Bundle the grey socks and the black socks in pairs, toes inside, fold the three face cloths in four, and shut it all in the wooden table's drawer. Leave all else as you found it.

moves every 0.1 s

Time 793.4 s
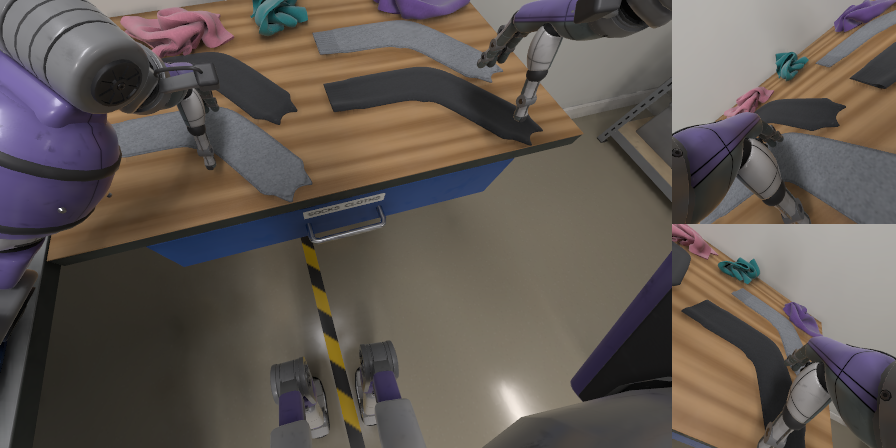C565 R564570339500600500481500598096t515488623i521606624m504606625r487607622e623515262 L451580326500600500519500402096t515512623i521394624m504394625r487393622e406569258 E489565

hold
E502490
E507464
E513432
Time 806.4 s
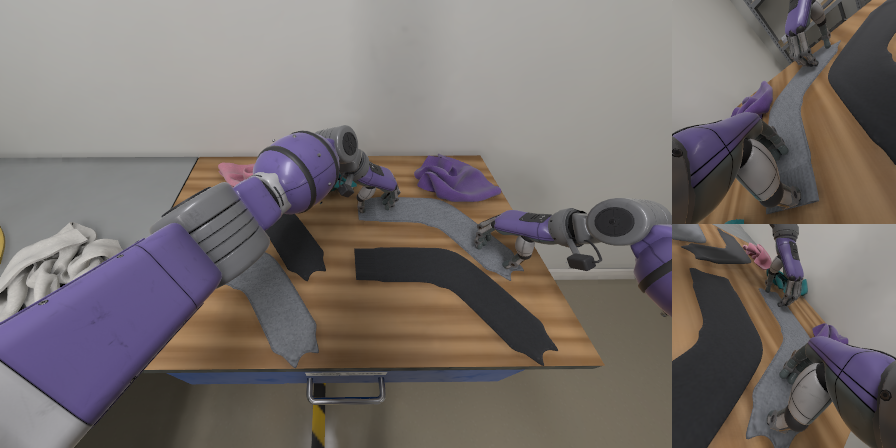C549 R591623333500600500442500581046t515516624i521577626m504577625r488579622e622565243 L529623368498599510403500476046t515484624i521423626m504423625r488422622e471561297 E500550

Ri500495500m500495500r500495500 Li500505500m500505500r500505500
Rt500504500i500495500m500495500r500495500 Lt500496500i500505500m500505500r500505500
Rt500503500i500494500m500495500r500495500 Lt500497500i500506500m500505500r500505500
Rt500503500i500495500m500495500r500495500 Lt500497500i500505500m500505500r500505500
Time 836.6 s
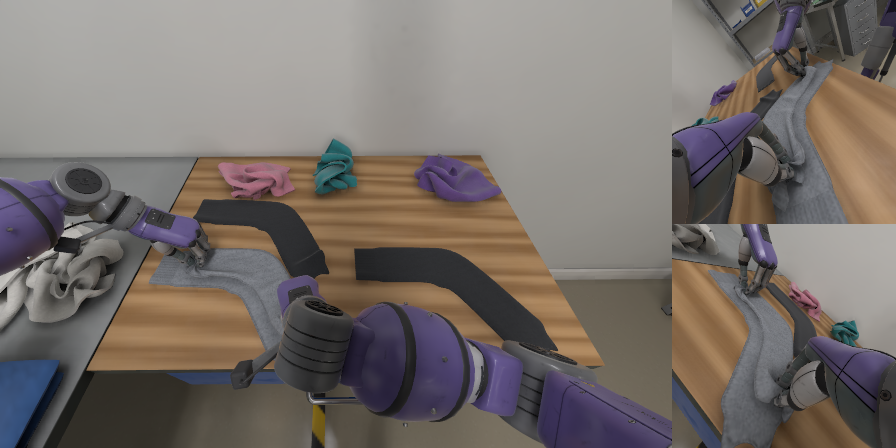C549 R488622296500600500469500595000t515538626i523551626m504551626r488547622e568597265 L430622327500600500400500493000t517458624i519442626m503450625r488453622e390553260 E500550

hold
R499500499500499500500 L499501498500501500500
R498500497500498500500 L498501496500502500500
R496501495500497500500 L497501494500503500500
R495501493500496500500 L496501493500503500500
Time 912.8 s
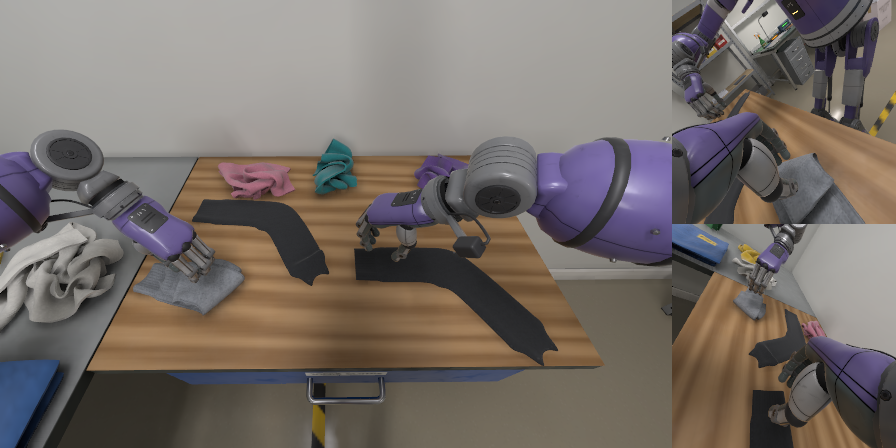C549 R526599319499600500413499549034t515522625i521571625m504571625r487572621e614545275 L438606312500600500407500537028t515475624i521431625m504432625r488431621e388548258 E500550

hold
hold
L502501499500501501500t500503500i500497500m500497500r500497500
L505502499501502502500t500509500i500492500m500491500r500491500
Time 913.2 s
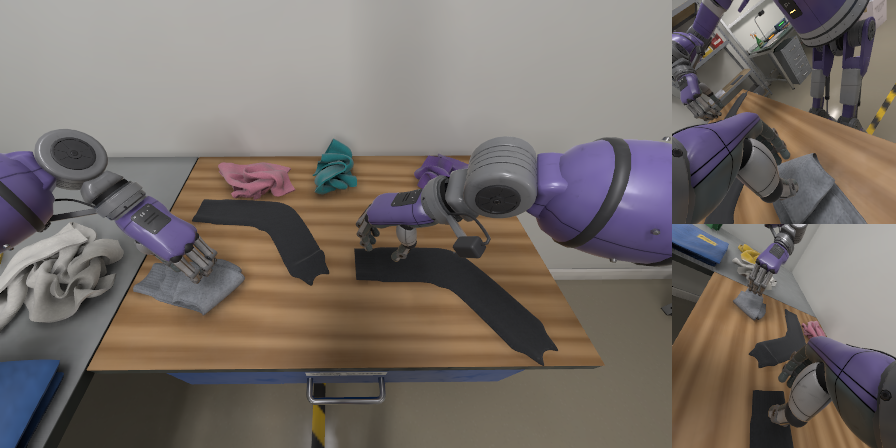C549 R526599319499600500413499549034t515522625i521571625m504571625r487572621e614545275 L439606312499600501408499539032t515476624i521430625m504430625r488429621e388548259 E500550

L507503498502504504500t500514500i500487500m500486500r500487500e502498505
L509503498503506505500t500513500i500488500m500488500r500488500
L511503498503506506500
L511504497503506507500t500503500
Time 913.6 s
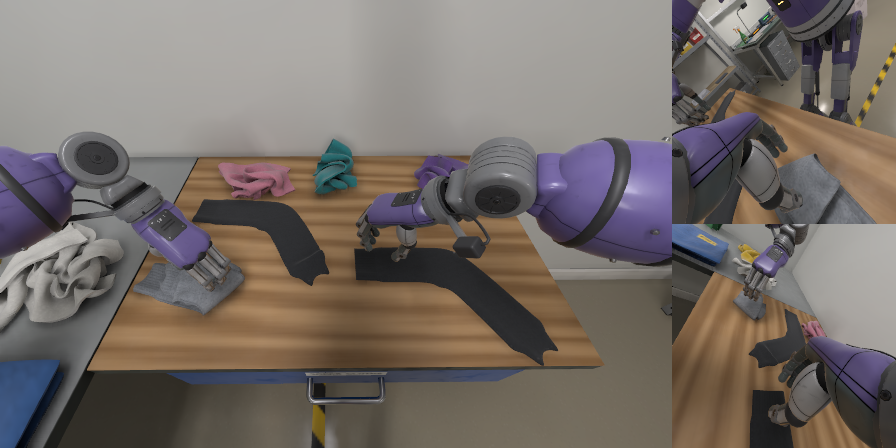C549 R526600319499600500413499549034t515522625i521571625m504571625r487572621e614545275 L443608311491599505412489546059t515490624i521416625m504416625r488416622e389548261 E500550

L511504497503507507500m500499500
L510504498503506506500
L508503498503505504500
L505502498502503503500
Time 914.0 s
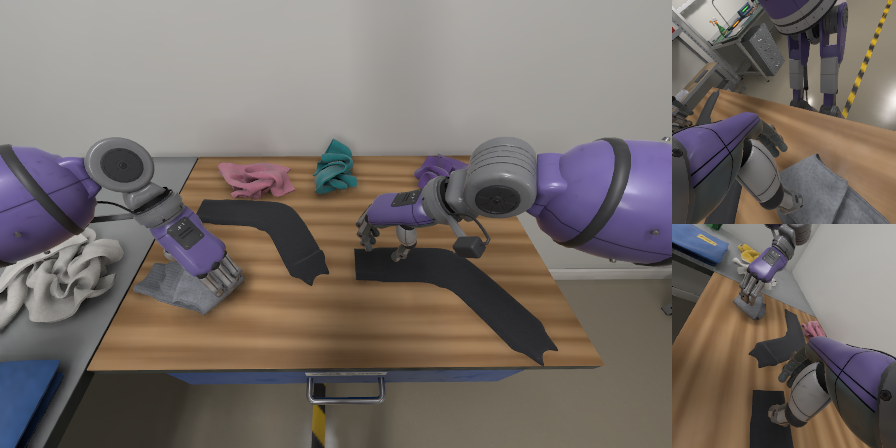C549 R526600319499600500413499549034t515522625i521571625m504571625r487572621e614545275 L446609310483598511417480553060t515491624i521416625m504416625r488416621e391550264 E500550

hold
L500500500500501500500
hold
hold
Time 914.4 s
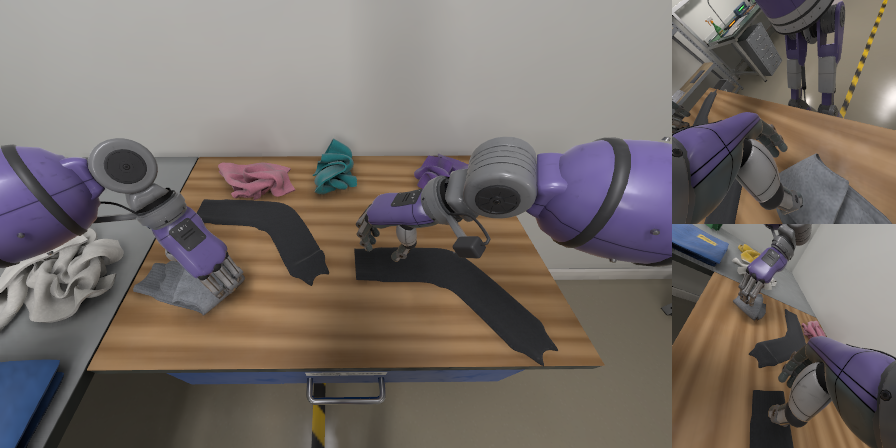C549 R526599319499600500413499549034t515522625i521571625m504571625r487572621e614545275 L447609310483598511418479554060t515491624i521416625m504416625r488416621e391550264 E500550

L501503500
L501507500
L500511500
L500513500
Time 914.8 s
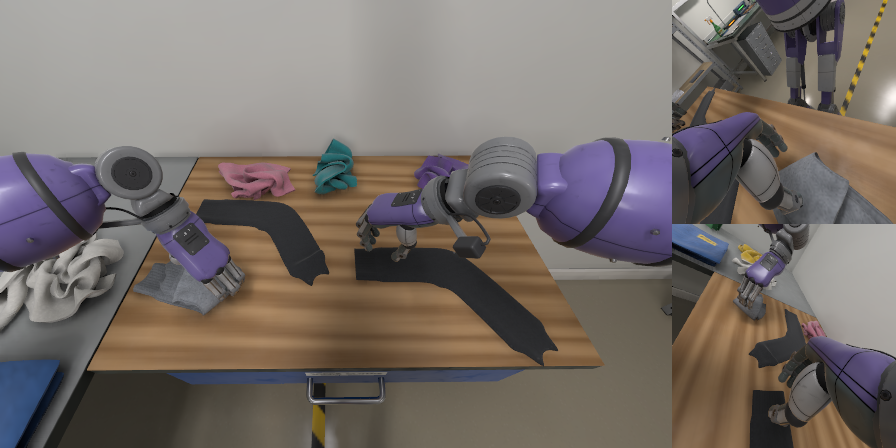C549 R526599319499600500413499549034t515522625i521571625m504571625r487572621e614545275 L447613310483598511418480554060t515491624i521416625m504416625r488416621e392551265 E500550

L500516501
L500517501499500499500
L499516500
L500515500
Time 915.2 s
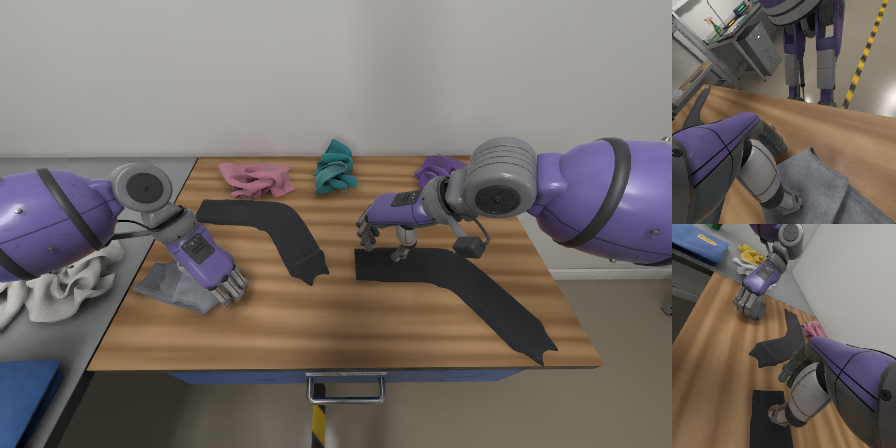C549 R526599319499600500413499549034t515522625i521571625m504571625r487572621e614545275 L447620310484598510418481554060t515491624i521416625m504416625r488416621e393554265 E500550

L500511500
L500508500
hold
hold
hold
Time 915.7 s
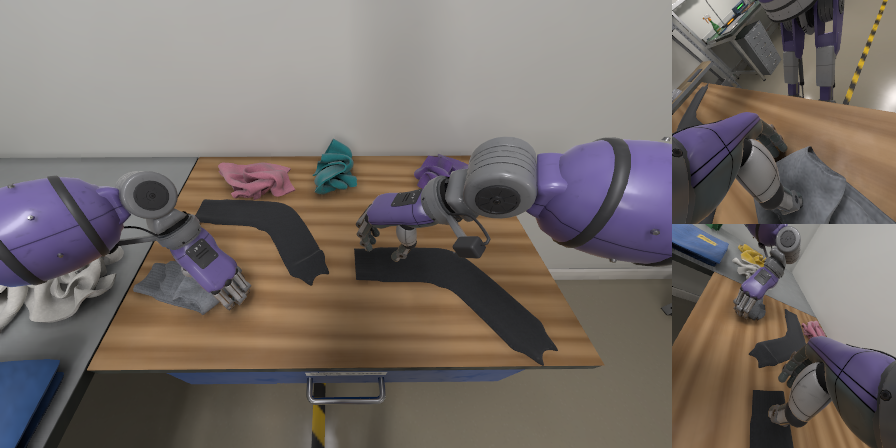C550 R519598319499600500413499550034t515522625i521571625m504571625r487572621e606543273 L440621311484598511419481555060t515491624i521416625m504416625r488416621e386554266 E500550

hold
L499501501t500497500i500503500m500503500r500503500
L498502501t500495500i500505500m500505500r500505500
L498502501t500495500i500505500m500505500r500505500
L498502501t500495500i500505500m500505500r500505500
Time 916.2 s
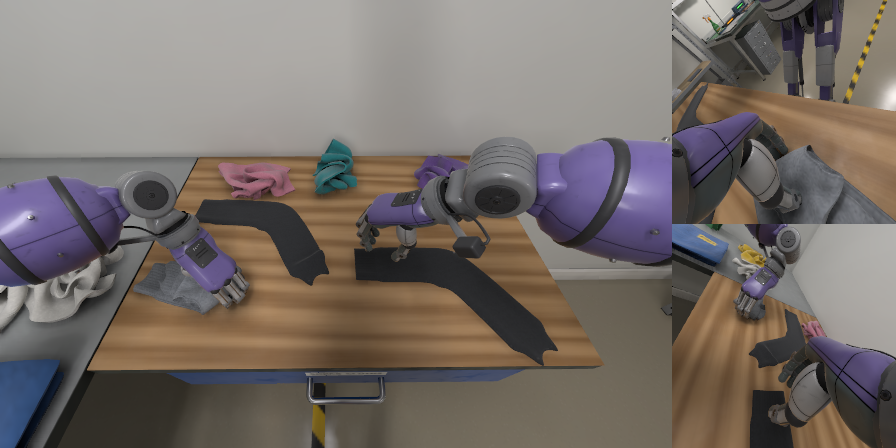C550 R519598319499600500413499550034t515522625i521571625m504571625r487572621e606543273 L440621311484598511419480555052t515488624i521421625m504421625r488421622e386554266 E500550

L498501501t500495500i500505500m500505500r500505500
L498501501i500505500m500505500r500505500
L498502501t500495500i500505500m500505500r500505500
L498502501i500505500m500505500r500505500
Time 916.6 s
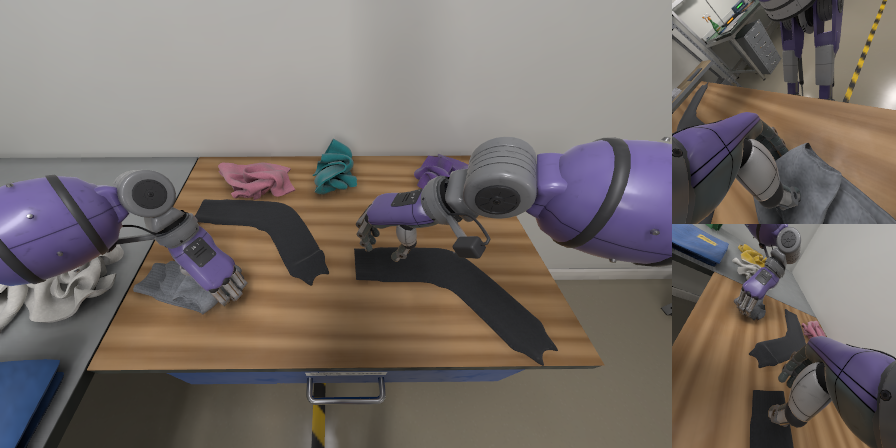C550 R519598319499600500413499550034t515522625i521571625m504571625r487572621e606543273 L439621312484598511419480555043t515485624i521427625m504427625r488427622e386554266 E500550

L498502501t500495500i500504500m500505500r500505500
L498502501i500504500m500505500r500505500
L498503501t500495500i500504500m500505500r500505500
L498503501t500495500i500504500m500505500r500505500
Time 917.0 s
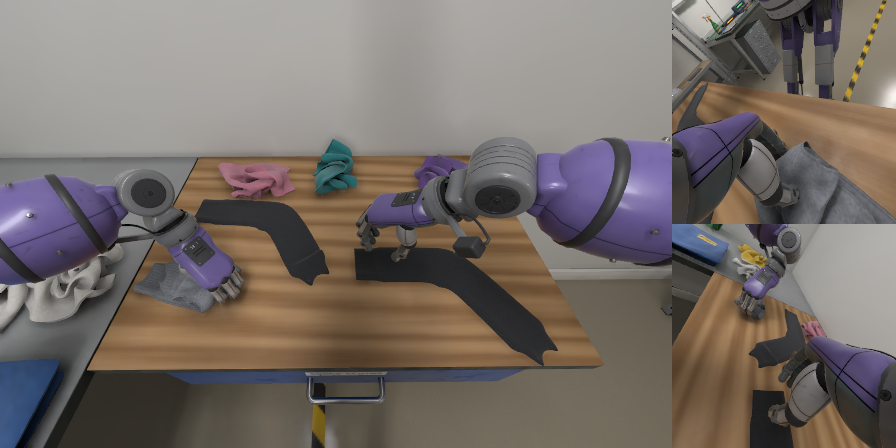C550 R519598319499600500413499550034t515522625i521571625m504571625r487572621e606543273 L438621312484598511419480555035t515482624i521432625m504433625r488432622e386554266 E500550

L498503501t500495500i500505500m500505500r500505500
L497503501t500495500i500505500m500505500r500505500
L497503501t500494500i500505500m500505500r500505500
L497503501i500505500m500506500r500505500
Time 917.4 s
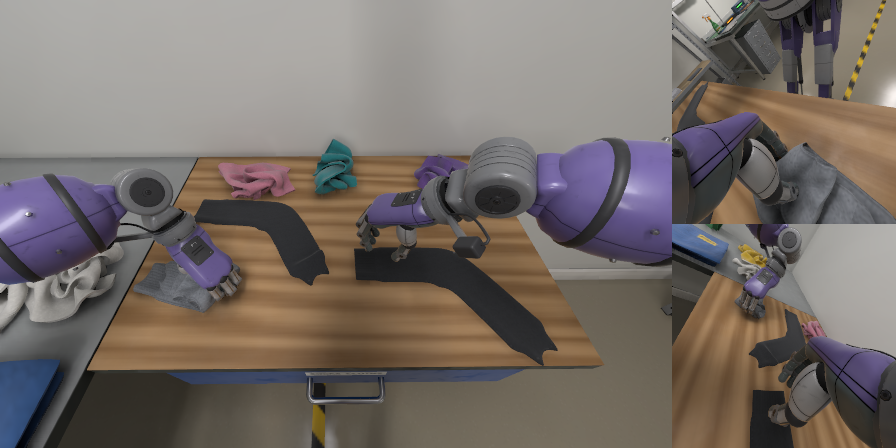C550 R519598319499600500413499550034t515522625i521571625m504571625r487572621e606543273 L438621313484598511419480555026t515479624i521437626m504439626r488440622e386553266 E500550

L497504501t500494500i500506500m500506500r500505500
L497504501t500494500i500506500m500506500r500505500
L498504501t500498500i500507499m500506499r500505500
L497505501i500508499m500507499r500505500
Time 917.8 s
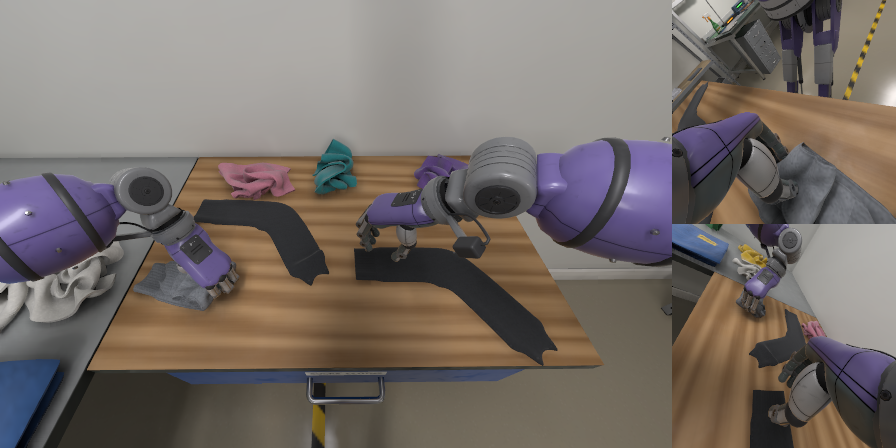C550 R519598319499600500413499550034t515522625i521571625m504571625r487572621e606543273 L437621313484598511419480555019t515478625i521443626m504445626r487446622e386553266 E500550

L497505501i500508499m500507499r500506500
L497505501i500507499m500506499r500506500
Li500508498m500506499r500505500
Lt500494500i499504499m500502499
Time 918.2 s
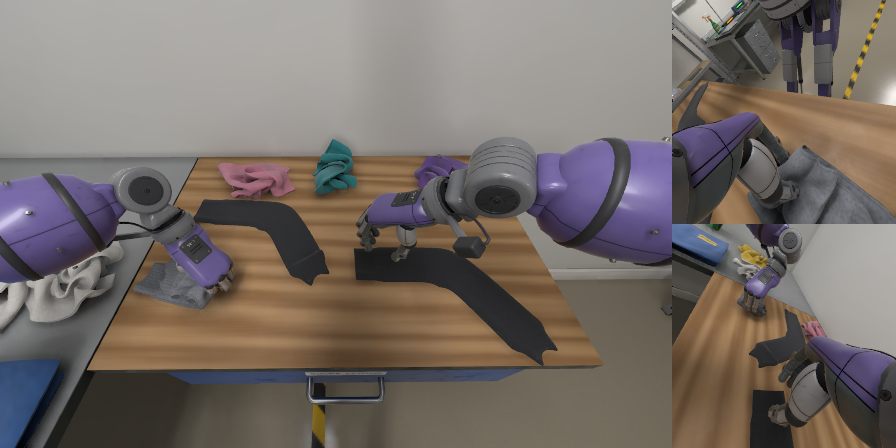C550 R519598319499600500413499550034t515522625i521571625m504571625r487572621e606543273 L437621313484598511419480555015t515480625i522448626m503450626r487452622e386553266 E500550

Lt501483497i499508497m501505498
Lt502471493i498514494m501508496
Lt503465489i498519492m501511495
Lt503466489
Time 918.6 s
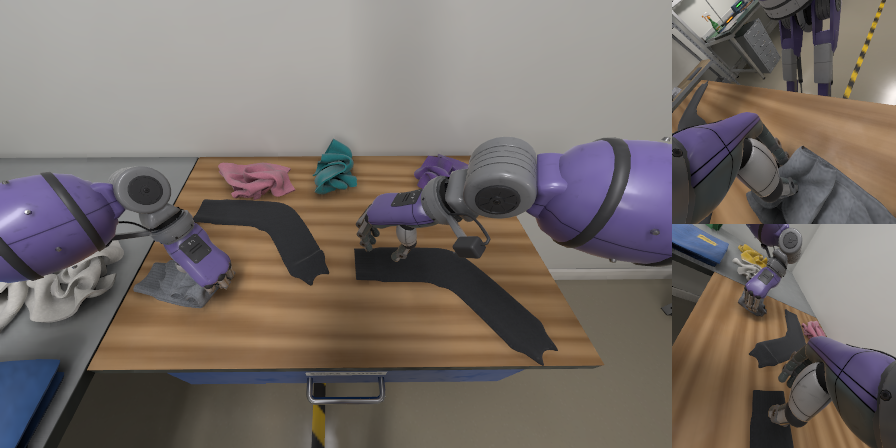C550 R519598319499600500413499550034t515522625i521571625m504571625r487572621e606543273 L436621314483598512419480555008t515475625i520451625m502453625r487453622e386553266 E500550

L499505500499500499500t503466489i498518492
Lt503466488
Lt503465488i498518492
Lt503464488
L500504499
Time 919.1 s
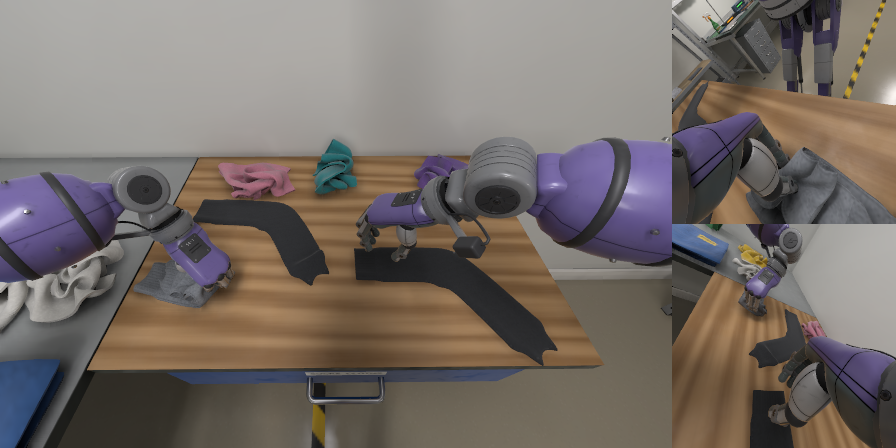C550 R519598319499600500413499550034t515522625i521571625m504571625r487572621e606543273 L436621314484598512419480554007t515475625i521453625m502453625r487453622e386553266 E500550

L500501499498499498500t503464487
L500497500e499496501
L501492500498499497500
L501488500498498496500
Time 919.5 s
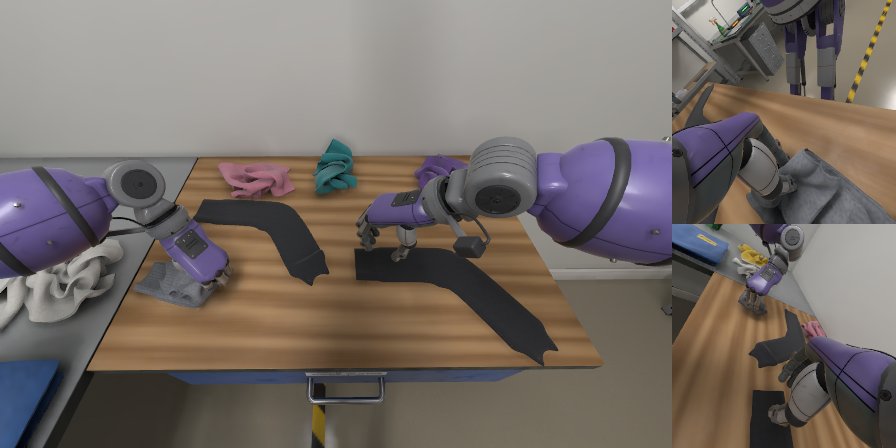C549 R526599319499600500413499549034t515522625i521571625m504571625r487572621e614545275 L444619313486599509416484552006t514473625i521452625m502453626r487453622e393553265 E500550

L501485499497498496500
L500484500498498497500m503509495
L500483501498498497500
L499484500497497496500
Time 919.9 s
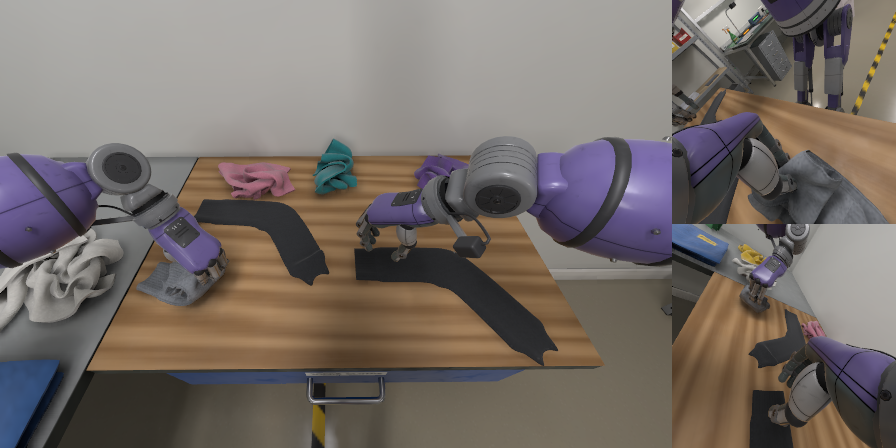C549 R526599319499600500413499549034t515522625i521571625m504571625r487572621e614545275 L444612313491599505414490550006t515473625i521452625m506452626r487453622e392551264 E500550

L498484500497495494500
L497484500497494494500
L496484500496494494500
L495485500497495494500
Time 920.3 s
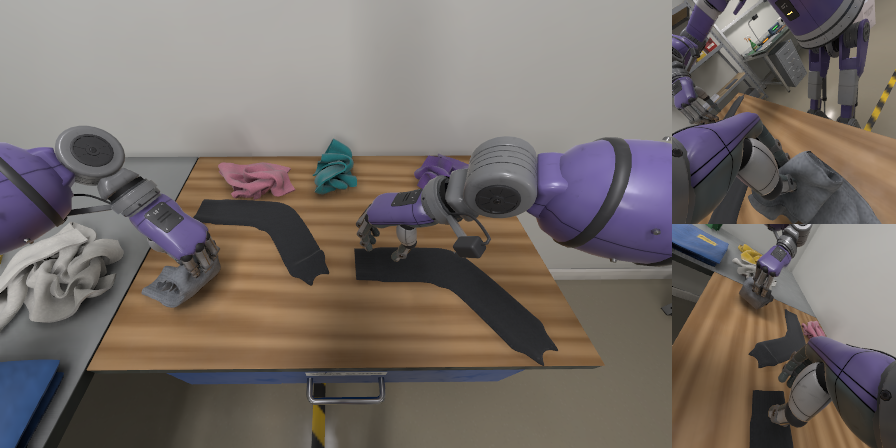C549 R526599319499600500413499549034t515522625i521571625m504571625r487572621e614545275 L443605312500600500410500543006t514473625i521452625m506452626r487453622e390549262 E500550

L495487500497495494500
L496490500498496495500
L497493500498497497500
L498496500499498498500
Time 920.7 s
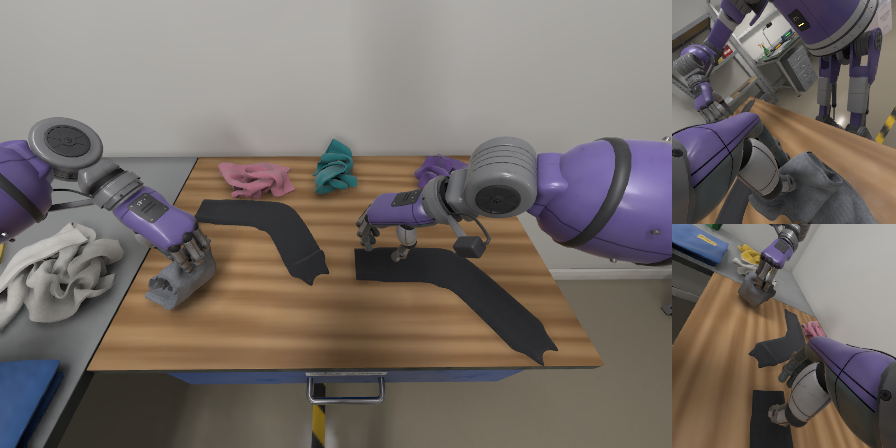C549 R526599319499600500413499549034t515522625i521571625m504571625r487572621e614545275 L441601312506600497408507538006t514473625i521452625m506452626r487453622e389548260 E500550

L499498500
hold
hold
hold
L500502500499499498500
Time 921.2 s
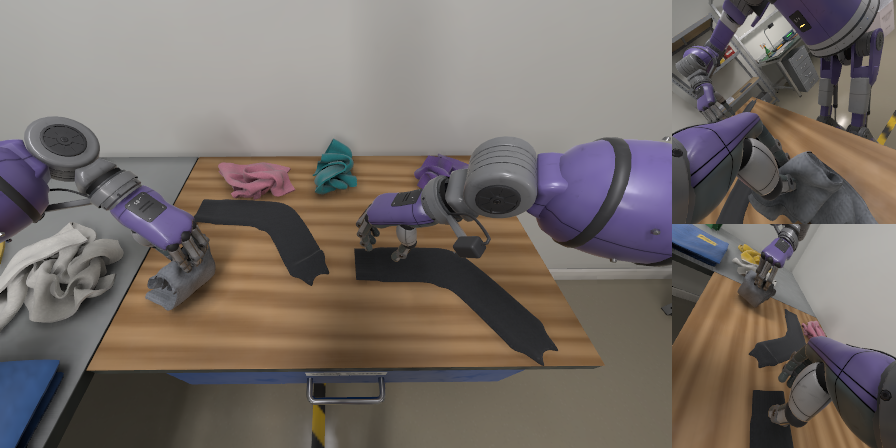C549 R526599319499600500413499549034t515522625i521571625m504571625r487572621e614545275 L441601312507600498408507537006t514473625i521452625m506452626r487453622e388548259 E500550

L499504500498497496500
L498506501497496493500
L497508501497494491500
L496510500497493490500
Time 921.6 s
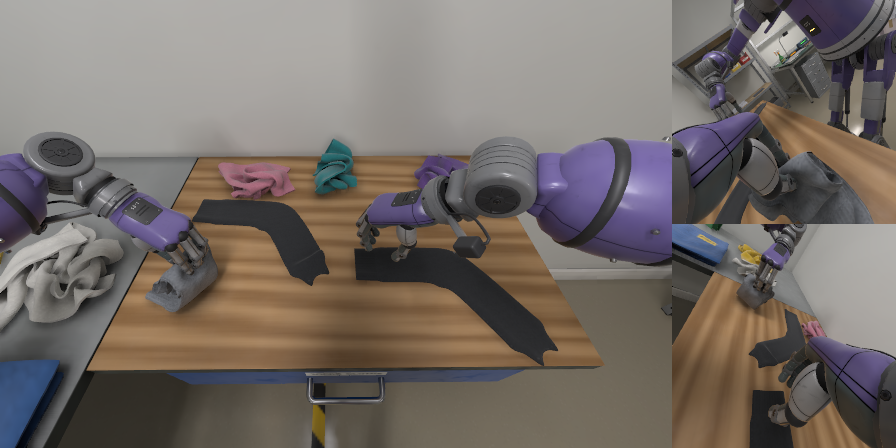C549 R526599319499600500413499549034t515522625i521571625m504571625r487572621e614545275 L441604312518598494407519530006t514472625i521452625m506452626r487452622e388550258 E500550

L494511500497494490500
L493512501498494491500
L491512501498495492500
L489510501498495492500
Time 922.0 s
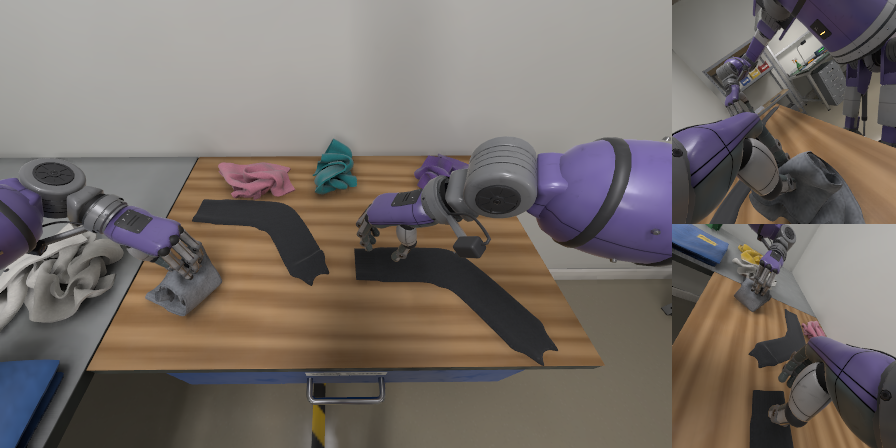C549 R526599319499600500413499549034t515522625i521571625m504571625r487572621e614545275 L437609312532594493408533521005t514472625i521452625m506452626r487452622e388552256 E500550

L488509501498495493500e500502499
L487507501499496495500
L487505501500497496500
L487504500499497497500
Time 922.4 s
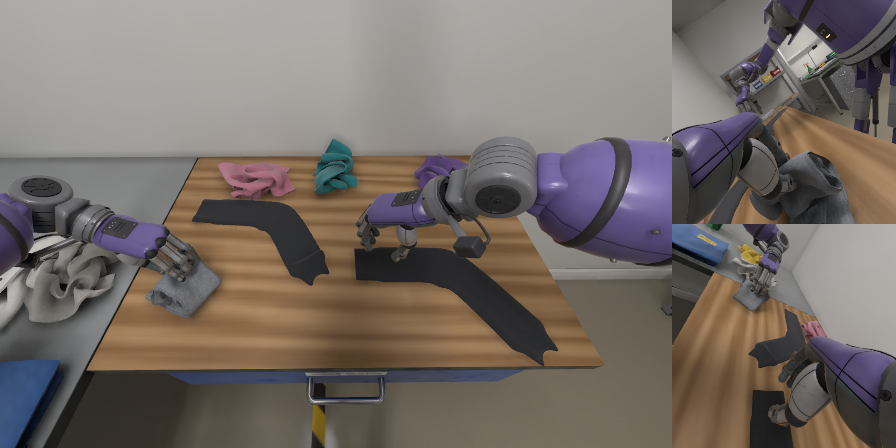C549 R526599319499600500413499549034t515522625i521571625m504571625r487572621e614545275 L432611313540591494410540515005t514472625i521452625m506452626r487452622e388553255 E500550

L486503500499497498500
L486503501500497498500
L487504501500497497500
L488506501499497498500
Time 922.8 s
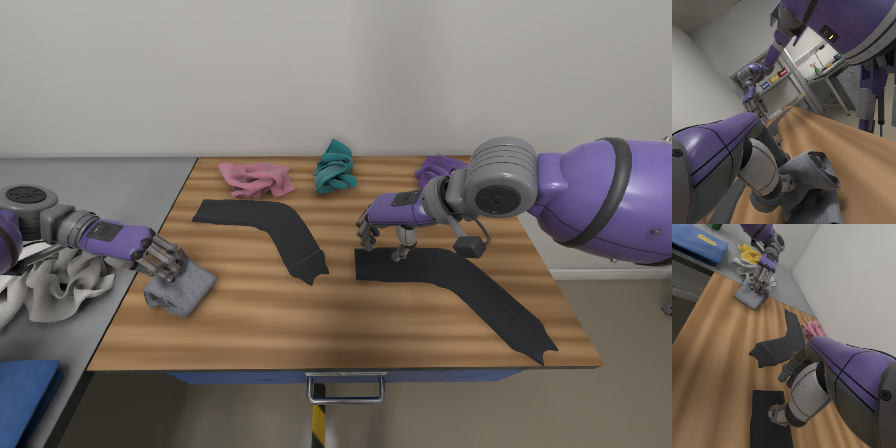C549 R526599319499600500413499549034t515522625i521571625m504571625r487572621e614545275 L426613313544590495411544511005t513472625i521452625m506451626r487452622e388554255 E500550

L488507501499497500500
L489507501500497500500
L491507500
L493506500500498500500
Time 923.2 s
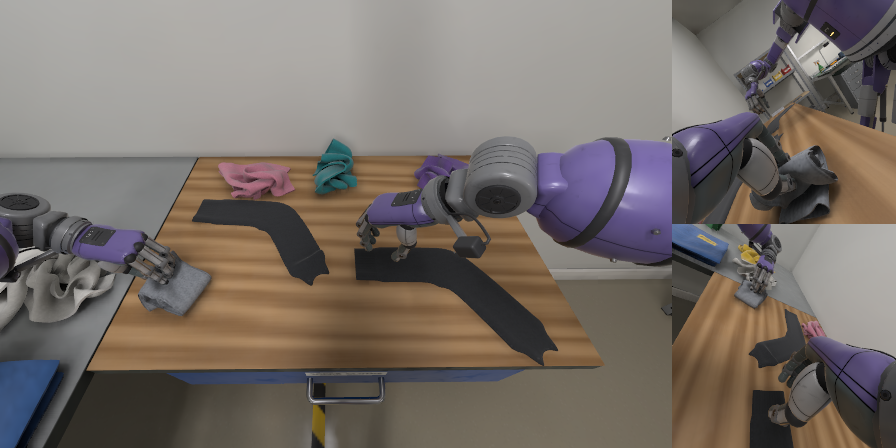C549 R526599319499600500413499549034t515522625i521571625m504571625r487572621e614545275 L422616314544590496411544508005t513472625i521452625m506451626r487452622e389556255 E500550

L495505500
hold
hold
hold
L499501501500500501500
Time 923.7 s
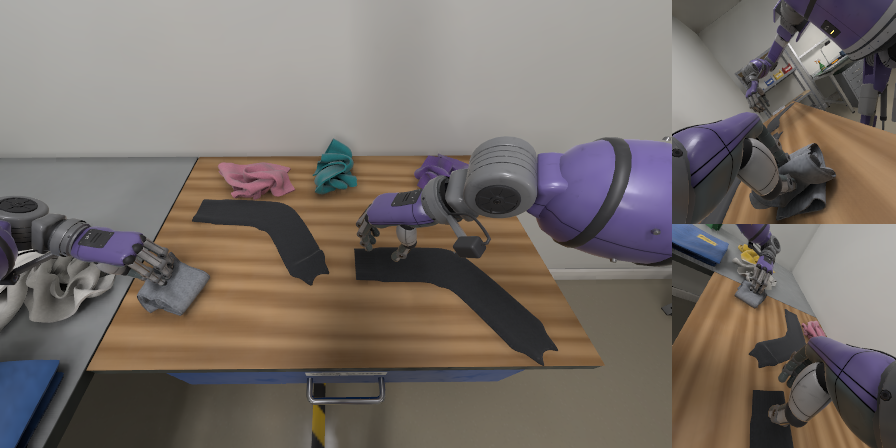C549 R526599319499600500413499549034t515522625i521571625m504571625r487572621e614545275 L421617314544590497410544507005t513472625i521452625m506451626r487452622e389556255 E500550

L499502501
L498504501500500502500
L497505501
L498504501500500502500
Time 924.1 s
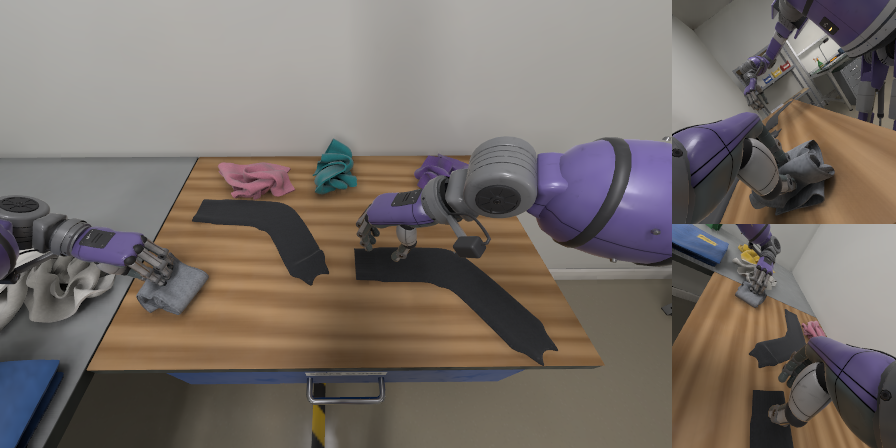C549 R526599319499600500413499549034t515522625i521571625m504571625r487572621e614545275 L420618314542591497409542507006t513472625i521452625m506451626r487452622e389557256 E500550

L498504501
hold
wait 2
L498501500t504471490i498513494m499508495r500498500
L497501500t503487496i500495500m498493499r499489501
